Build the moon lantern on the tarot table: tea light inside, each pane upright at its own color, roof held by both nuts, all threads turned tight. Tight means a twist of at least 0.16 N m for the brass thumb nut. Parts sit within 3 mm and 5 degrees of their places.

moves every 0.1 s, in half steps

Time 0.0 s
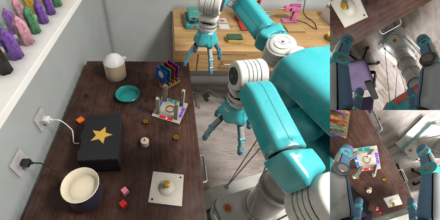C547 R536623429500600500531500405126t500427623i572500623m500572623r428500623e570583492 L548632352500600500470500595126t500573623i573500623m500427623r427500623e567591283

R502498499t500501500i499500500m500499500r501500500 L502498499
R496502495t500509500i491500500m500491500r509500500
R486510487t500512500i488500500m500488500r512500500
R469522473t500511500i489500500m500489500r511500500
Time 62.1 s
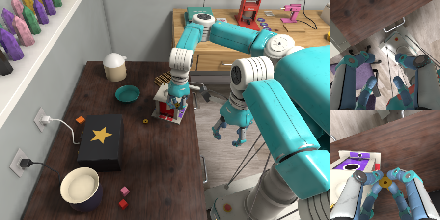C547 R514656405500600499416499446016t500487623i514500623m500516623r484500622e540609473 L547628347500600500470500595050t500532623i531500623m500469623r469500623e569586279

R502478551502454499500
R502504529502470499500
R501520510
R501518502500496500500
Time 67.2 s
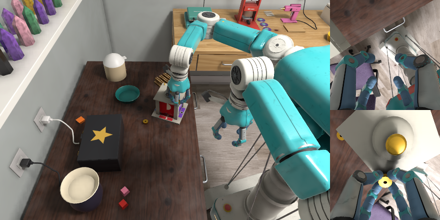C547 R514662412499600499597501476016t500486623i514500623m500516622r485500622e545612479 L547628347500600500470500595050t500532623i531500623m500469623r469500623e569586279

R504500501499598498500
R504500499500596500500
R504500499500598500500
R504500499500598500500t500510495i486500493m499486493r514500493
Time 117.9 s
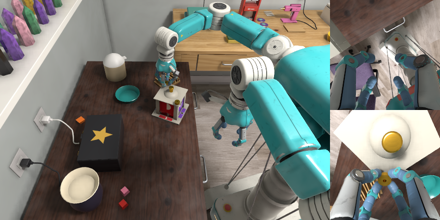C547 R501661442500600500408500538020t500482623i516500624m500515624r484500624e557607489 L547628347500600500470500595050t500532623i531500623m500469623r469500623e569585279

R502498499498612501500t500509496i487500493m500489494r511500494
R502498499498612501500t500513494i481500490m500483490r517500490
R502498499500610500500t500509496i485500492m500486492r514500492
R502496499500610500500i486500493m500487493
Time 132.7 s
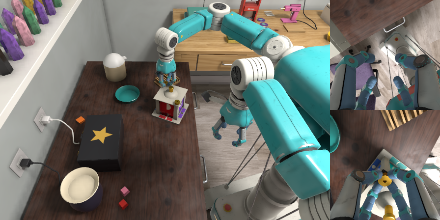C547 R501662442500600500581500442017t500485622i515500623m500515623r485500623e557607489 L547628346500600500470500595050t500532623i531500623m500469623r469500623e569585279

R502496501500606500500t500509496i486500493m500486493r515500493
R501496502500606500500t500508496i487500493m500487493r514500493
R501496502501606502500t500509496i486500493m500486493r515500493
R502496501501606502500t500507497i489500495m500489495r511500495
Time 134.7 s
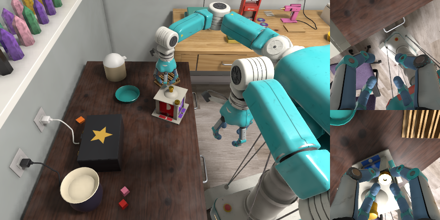C547 R501661442500600500600500506029t500479623i522500623m500521623r479500623e557607489 L547628346500600500470500595050t500532623i531500623m500469623r469500623e569585279

R502498501500388500500
R502498501500388500500
R501496502500386500500
R502496499500388500500
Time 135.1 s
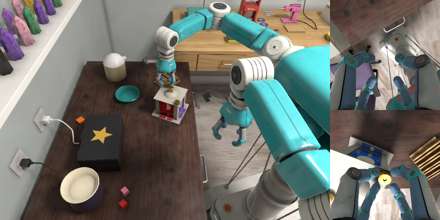C547 R501661442500600500563500578029t500479623i522500623m500521623r479500623e557607489 L547628347500600500470500595050t500532623i531500623m500469623r469500623e569585279

R502498499502388499500
R502498499502388499500
R500498500499388498500
R502498501499388498500
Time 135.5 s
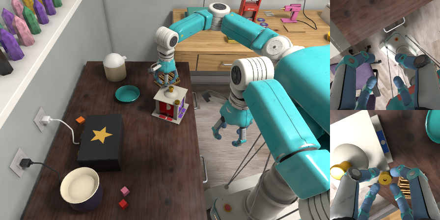C547 R501661442500600500485500599029t500479623i522500623m500521623r479500623e557607489 L547628346500600500470500595050t500532623i531500623m500469623r469500623e569585279

R502498501500388500500
R502496499500388500500
R500496500500388500500
R500498500500386500500e501494502
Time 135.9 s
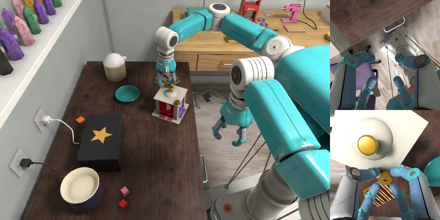C547 R501661442500600500418500557029t500479623i522500623m500521623r479500623e557608489 L547628346500600500470500595050t500532623i531500623m500469623r469500623e569585279

R502498501500386500500
R502496501500392500500
R502498499500420500500
R500500500500448500500
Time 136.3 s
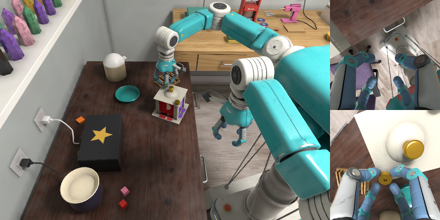C547 R501661442500600500401500486029t500479623i522500623m500521623r479500623e557607489 L547628347500600500470500595050t500532623i531500623m500469623r469500623e569585279

R500500500500474500500
hold
hold
R502498501
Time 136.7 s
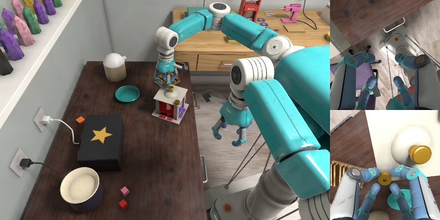C547 R501661442500600500403500475029t500479623i522500623m500521623r479500623e557607489 L547628347500600500470500595050t500532623i531500623m500469623r469500623e569585279

R502500501t500503501i496500500m500496500r505500500
R502500499502504499500t500504501i495500500m500495500r506500500
R502498499502510499500t500505500i495500500m500495500r506500500
R502496499500528500500t500506500i495500500m500494500r506500500
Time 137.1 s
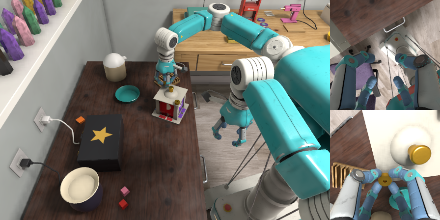C547 R501662442500600501402500481021t500483623i517500623m500517623r483500624e557607489 L547628346500600500470500595050t500532623i531500623m500469623r469500623e569585279

R502496501498546501500t500506500i495500500m500494500r502500500
R502498499498556501500t500502499i498500499m500497499r504500498
R502498499500554500500t500511493i484500491m500484490r518500490
R502498499500534500500t500519487i473500481m500472480r530500480
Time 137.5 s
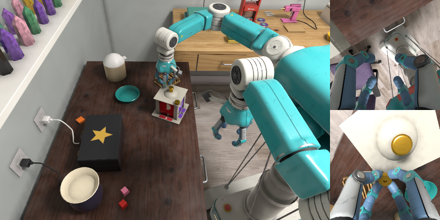C547 R501662442500600500402500518017t500485623i515500623m500515623r485500623e557607489 L547628347500600500470500595050t500532623i531500623m500469623r469500623e569585279

Rt500522485i470500478m500469477r532500476
Rt500517489i475500484m500474483r527500482
Rt500517490
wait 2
R502496499500530500500
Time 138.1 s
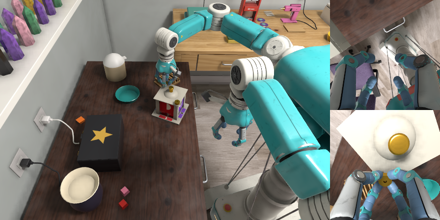C547 R501662442500600500402500520016t500486622i515500622m500515623r486500623e557607489 L547628347500600500470500595050t500532623i531500623m500469623r469500623e569585279

R502496499500562500500
R502494499500574500500
R502494499501576502500
R502496499501576502500
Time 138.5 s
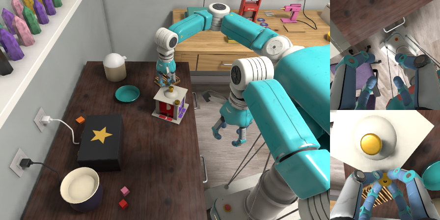C547 R501662442500600500423500564016t500486622i515500622m500515623r486500623e557607489 L547628347500600500470500595050t500532623i531500623m500469623r469500623e569585279

R502496501500576500500
R502496501500574500500
R502494499500574500500
R502494501501576502500t500519488i472500481m500471480r529500479
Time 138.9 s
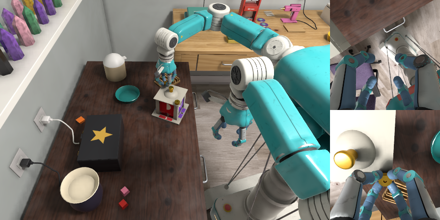C547 R501662442500600500468500595016t500486622i515500622m500515623r486500623e557608489 L547628347500600500470500595050t500532623i531500623m500469623r469500623e569585279

R502496501501574502500t500522486i470500478m500469477r532500476
R502494501500556500500t500524483i467500474m500466473r534500472
R502496499500482500500
Rr534500473
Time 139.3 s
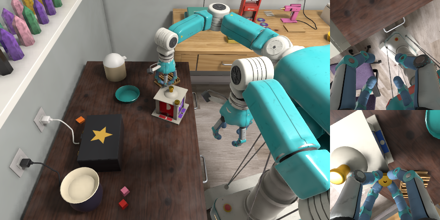C547 R502662442500600500494500600015t500486622i514500622m500514622r486500623e557608489 L547628347500600500470500595050t500532623i531500623m500469623r469500623e569585279

R502496499t500523484
hold
hold
R502496501500516500500
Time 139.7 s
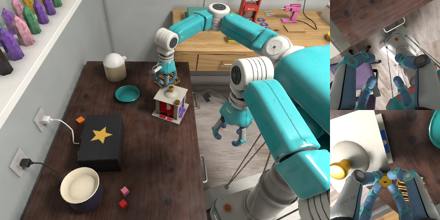C547 R501662442500600500487500599015t500486622i514500622m500515622r486500623e557608489 L547628347500600500470500595050t500532623i531500623m500469623r469500623e569585279

R502496501500532500500
R502496499500538500500
R502496499500534500500t500521487i470500479m500469477r532500477
R502496499500522500500t500523484i467500475m500466473r534500473
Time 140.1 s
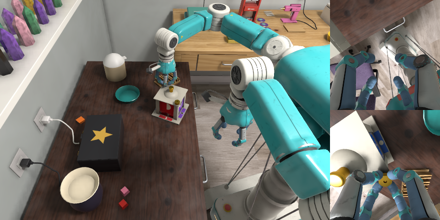C547 R502662442500600501511499599015t500486622i515500622m500515623r486500623e557608489 L547628347500600500470500595050t500532623i531500623m500469623r469500623e569585279

hold
hold
R500496500499502502500
hold
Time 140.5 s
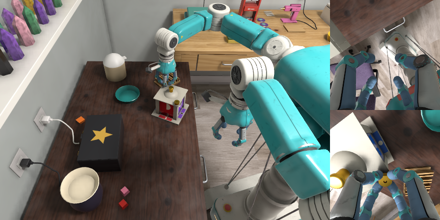C547 R502662442500600500515500599015t500486622i514500622m500515623r486500623e557608489 L547628347500600500470500595050t500532623i531500623m500469623r469500623e569585279

hold
hold
R500496500500520500500
R500496500500538500500
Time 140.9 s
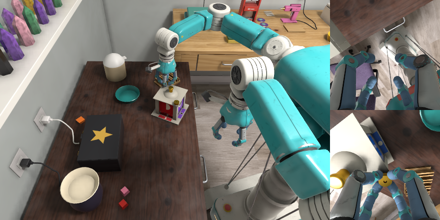C547 R502662442500600500520500598015t500486622i514500622m500515623r486500623e557608489 L547628347500600500470500595050t500532623i531500623m500469623r469500623e569585279

R500496500500530500500
hold
hold
hold
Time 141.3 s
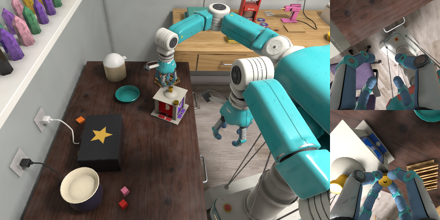C547 R502662442500600500532500595015t500486622i514500622m500515623r486500623e557608489 L547628347500600500470500595050t500532623i531500623m500469623r469500623e569585279

hold
hold
hold
hold
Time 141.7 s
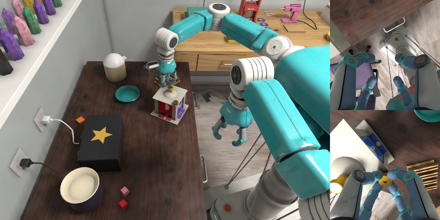C547 R502662442500600500532500595015t500486622i514500622m500515623r486500623e557608489 L547628347500600500470500595050t500532623i531500623m500469623r469500623e569585279

hold
hold
hold
Rt500516491i477501486m500475484r525501485
Rt500504498i494500497m500493497r506500497
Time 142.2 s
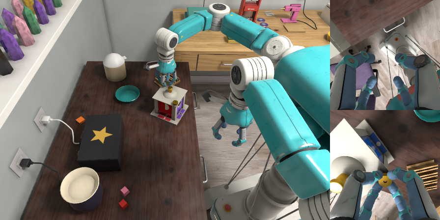C547 R501662442500600500532500595016t500486622i515500622m500515623r486500623e557608489 L547628347500600500470500595050t500532623i531500623m500469623r469500623e569585279

Rt500499500i501500500m500501500r499500500
Rt500498500i502500500m500502500r498500500
Rt500497500i503500500m500503500r497500500
Rt500496500i504500500m500504500r495500500
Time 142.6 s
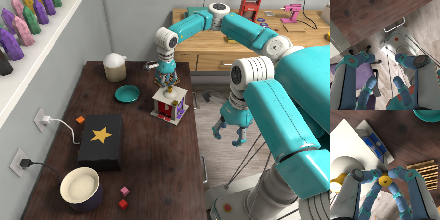C547 R501662442500600500532500595022t500482623i518500623m500518623r482500623e557608489 L547628347500600500470500595050t500532623i531500623m500469623r469500623e569585279

Rt500495500i504500500m500504500r495500500
Rt500497500
Rt500498500i502500500m500502500
hold
R502494501
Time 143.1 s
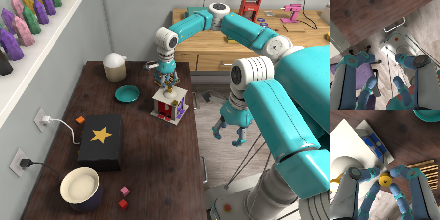C547 R501662442500600500532500595030t500478623i521500623m500522623r478500623e557608489 L547628346500600500470500595050t500532623i531500623m500469623r469500623e569585279

R502480501
R501464504
R498450513
R492446531
